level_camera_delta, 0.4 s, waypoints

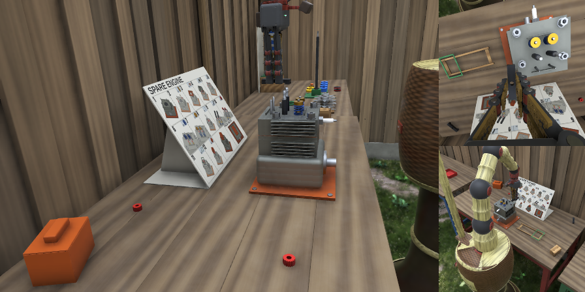R 144 125 904, 0 100 1, -46 1 -89, 15. Base. Camera 381, -2 33 94, 100 7 0

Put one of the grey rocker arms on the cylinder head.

R514485427499483499494 B500500500
